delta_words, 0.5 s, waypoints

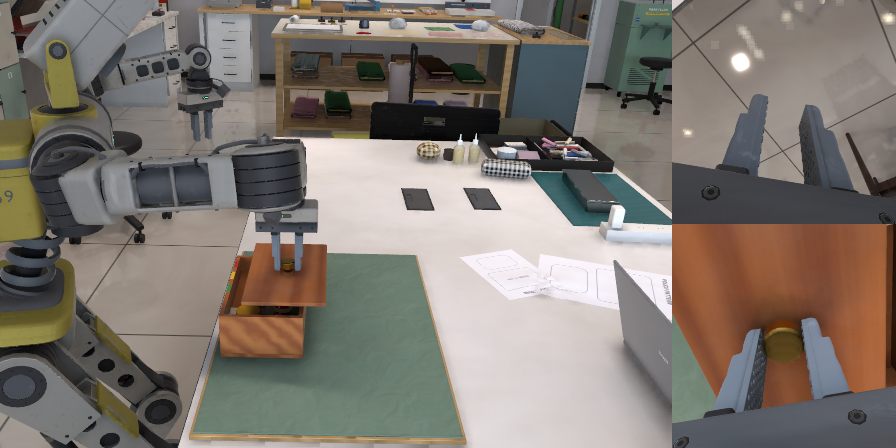R -75 553 1051, 1 100 0, -100 1 -1, 27. L -348 490 1658, 0 100 0, -72 0 -70, 25. Base. Camera 693, 1 41 91, 100 -3 0

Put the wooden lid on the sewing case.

R left 38 down 1 near 3 tipaway 0 close 10 L right 0 B500500500
